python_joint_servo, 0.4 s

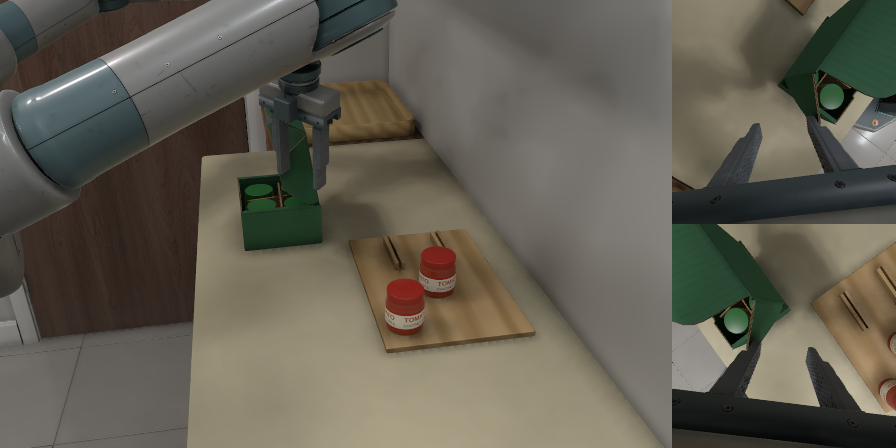R joints 115 17 -113 102 110 -60 51, 578 24 996, 6 19 -98, 45 -88 -14, 66. L joints 107 44 -107 83 -67 83 -28, 668 291 997, -6 -19 -98, -89 -43 14, 66. Torso joints 666. Base. Camera 144 -930 1455, 41 78 -47, 88 -47 -2
right.servo_j([2.009, 0.292, -1.967, 1.783, 1.919, -1.047, 0.895])
right.gripper.move(0.066)
left.servo_j([1.861, 0.767, -1.862, 1.442, -1.163, 1.445, -0.493])
left.gripper.move(0.066)
torso.move(0.666)
base.move(0.000, 0.000, 0.000)

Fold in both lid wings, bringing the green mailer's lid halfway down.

right.servo_j([1.941, 0.210, -1.886, 1.650, 1.901, -1.120, 0.286])
left.servo_j([1.821, 0.729, -1.782, 1.498, -1.191, 1.456, -0.978])
torso.move(0.664)
